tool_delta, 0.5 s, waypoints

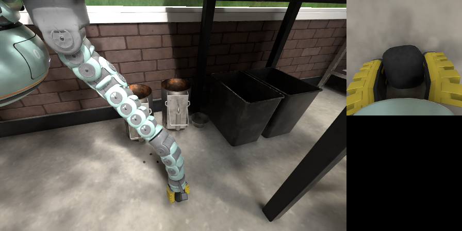R 36 702 348, 10 98 -14, -89 3 -46, 46. Camera 719, 1 60 80, 100 -2 0

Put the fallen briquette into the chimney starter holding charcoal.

R489406335513497515490
